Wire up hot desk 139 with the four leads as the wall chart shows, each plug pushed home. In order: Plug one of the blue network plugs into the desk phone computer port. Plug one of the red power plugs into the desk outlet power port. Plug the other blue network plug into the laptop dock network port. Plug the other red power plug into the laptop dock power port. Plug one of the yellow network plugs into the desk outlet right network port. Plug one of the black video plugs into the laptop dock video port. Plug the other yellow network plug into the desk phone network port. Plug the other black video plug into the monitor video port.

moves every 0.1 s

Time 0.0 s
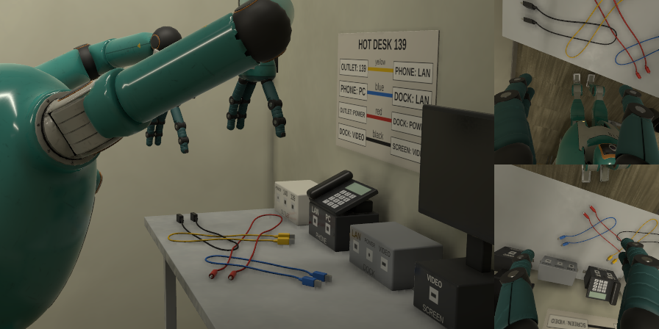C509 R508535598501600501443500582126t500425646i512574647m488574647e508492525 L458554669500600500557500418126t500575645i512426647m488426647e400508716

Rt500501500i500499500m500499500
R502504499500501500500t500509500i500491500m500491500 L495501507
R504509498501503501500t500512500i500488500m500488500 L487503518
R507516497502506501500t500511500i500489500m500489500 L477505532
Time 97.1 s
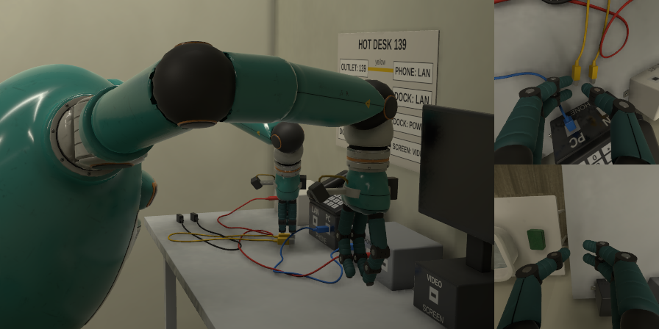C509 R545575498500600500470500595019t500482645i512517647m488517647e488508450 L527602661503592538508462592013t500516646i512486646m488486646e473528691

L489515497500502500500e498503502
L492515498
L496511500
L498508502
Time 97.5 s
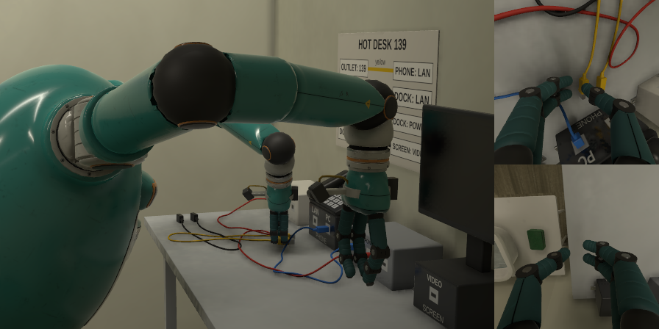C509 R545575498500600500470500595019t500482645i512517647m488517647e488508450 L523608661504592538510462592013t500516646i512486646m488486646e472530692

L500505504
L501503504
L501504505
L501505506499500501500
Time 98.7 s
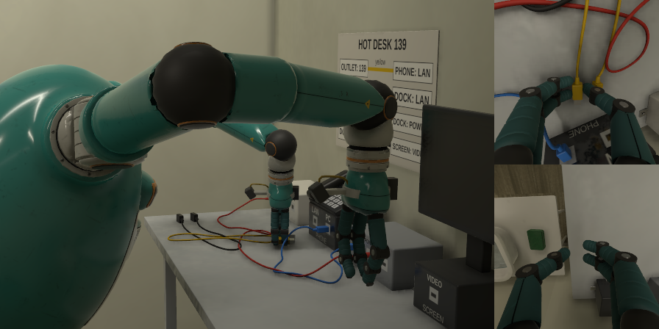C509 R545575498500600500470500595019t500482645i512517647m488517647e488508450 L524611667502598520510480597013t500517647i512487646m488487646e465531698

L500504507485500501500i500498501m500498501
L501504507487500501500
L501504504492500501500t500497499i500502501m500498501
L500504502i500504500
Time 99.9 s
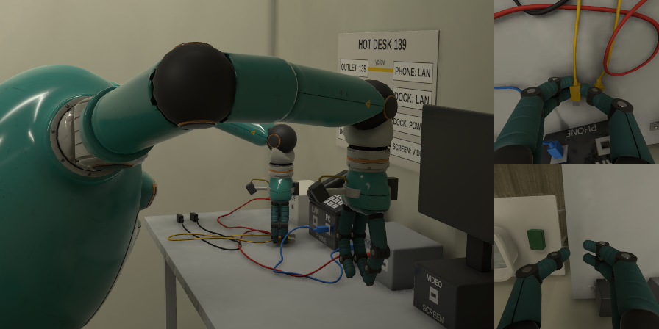C509 R545575498500600500470500595019t500482645i512517647m488517647e488508450 L524610669500600502510498599008t500512645i512488646m488486646e459531702

L500476500
L500476500
L500479500
L500488500
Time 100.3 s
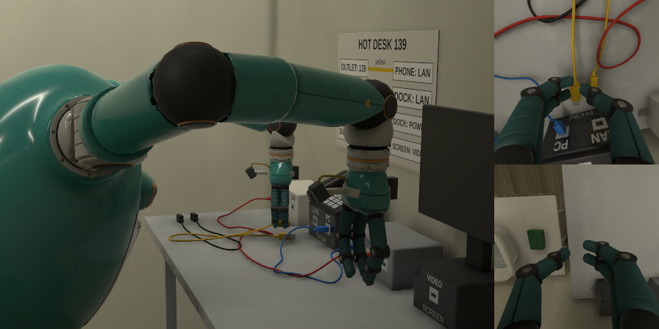C509 R545575498500600500470500595019t500482645i512517647m488517647e488508450 L524600668500600502510498599008t500512645i512488646m488486646e458527702

hold
hold
hold
L492493495500502500500
L482485489500505500500e490487504
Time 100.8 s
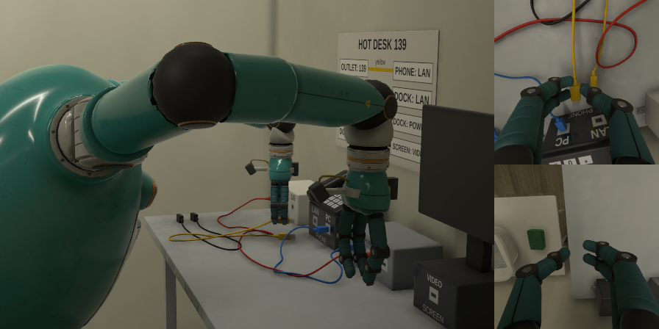C509 R545575498500600500470500595019t500482645i512517647m488517647e488508450 L522598668500600502511498599008t500512645i512488646m488486646e457526703

L472478482500508500500
L465475476500512500500
L462477470500515500500
L463481465500516501500
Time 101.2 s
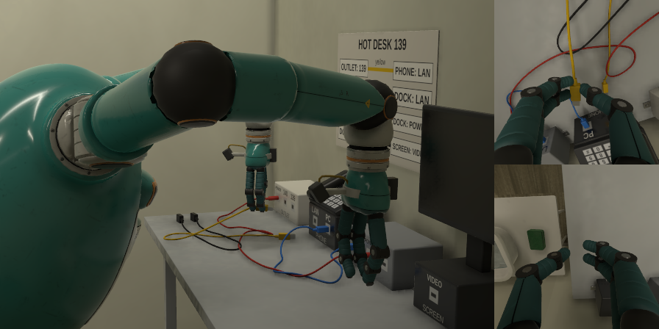C509 R545575498500600500470500595019t500482645i512517647m488517647e488508450 L508588658501600502528498596008t500512645i512488646m488486646e450519705

L467488458499517501500
L471496455499518501500
L475504453499518501500e523502490
L477511452499517501500e532505483
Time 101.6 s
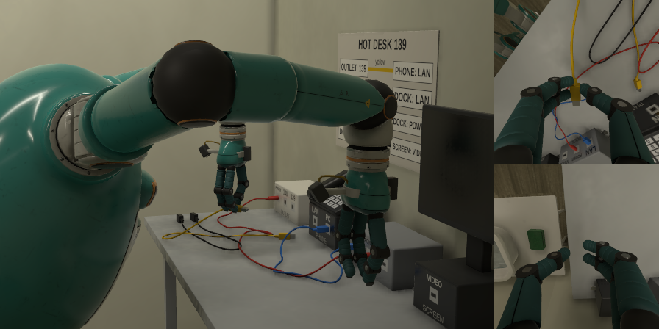C509 R545575498500600500470500595019t500482645i512517647m488517647e488508450 L495585639501600501552499585008t500512645i512488646m488486646e456518702

L480519453499515501500
L484527457499513500500
L488536467499509500500
L492541478499505501500
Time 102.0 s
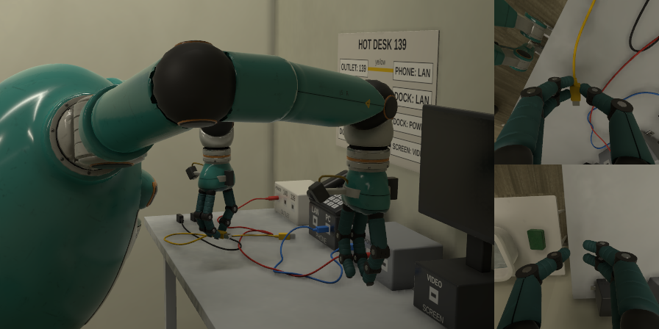C509 R545575498500600500470500595019t500482645i512517647m488517647e488508450 L487597621500600501568499574008t500512645i512488646m488486646e471527693

L496537489
L499529496500501500500
L499519500e501510498
L500512500e501503500
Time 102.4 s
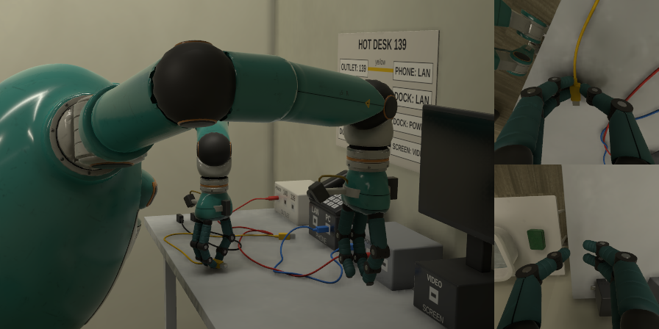C509 R545575498500600500470500595019t500482645i512517647m488517647e488508450 L486610618499600501570500572008t500512645i512488646m488486646e474536690

Le500502501
L500501500
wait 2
Lt500481491i500514494m500516494
Lt500492496i500506497m500508497
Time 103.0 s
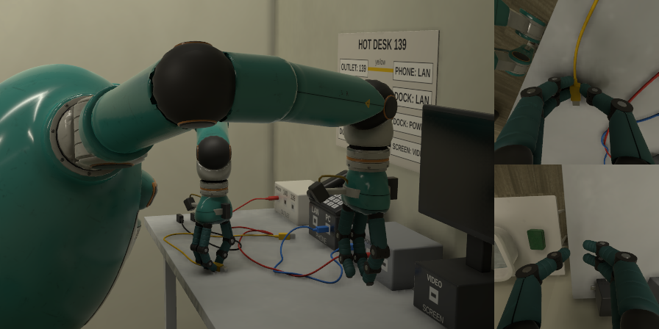C509 R545575498500600500470500595019t500482645i512517647m488517647e488508450 L486611618500600501569500572008t500512644i512488646m488486646e474537690

Lt500504500i500496500m500498500
Lt500508501i500493501m500495501
Lt500509501i500492501m500495501
Lt500508501m500495501
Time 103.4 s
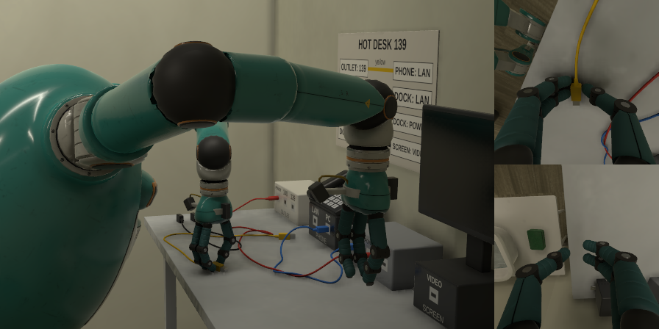C509 R545575498500600500470500595019t500482645i512517647m488517647e488508450 L486611618500600500569500572015t500516645i512484646m488484646e474537690

Lt500506501m500495501
Lt500504501
hold
L499501499
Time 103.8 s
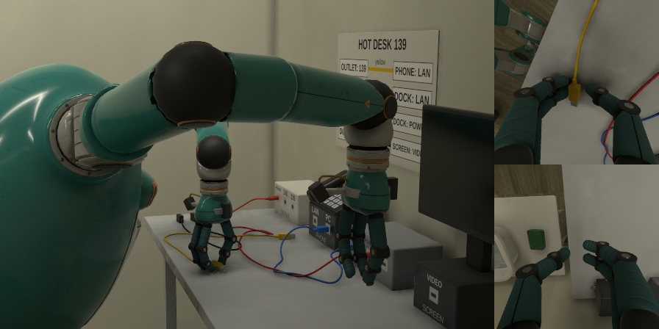C509 R545575498500600500470500595019t500482645i512517647m488517647e488508450 L486611618500600500569500572024t500522645i512480646m488480647e474537690

Lt500498500i500502500m500502500
Lt500492498i500506499m500506499
L498496500t500487496i500509497m500510497
L498487502
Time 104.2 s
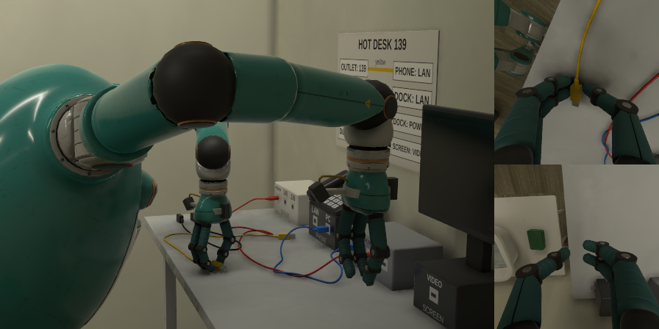C509 R545575498500600500470500595019t500482645i512517647m488517647e488508450 L485610618500600501569500572014t500516644i512485646m488484646e474536690

L505476511t500486494i500511496m500512496
L517469526500499499500t500483492i500513495m500516494
L528469537502494498500t500483492i500513495
L535476542506487496500t500483492e481476513
